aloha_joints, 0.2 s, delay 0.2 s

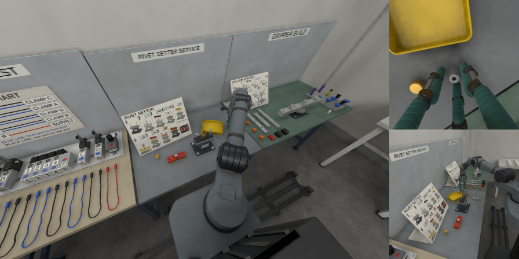R joints 38 2 73 49 -18 68 30, 568 -421 31, 1 0 -100, 100 1 1, 33. Torso joints 791. Camera 11 138 822, 60 -26 -75, -40 -92 0
[0.666, 0.037, 1.273, 0.855, -0.320, 1.184, 0.532, 0.26, 0.791]

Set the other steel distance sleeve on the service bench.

[0.665, 0.037, 1.246, 0.871, -0.324, 1.197, 0.527, 0.26, 0.791]
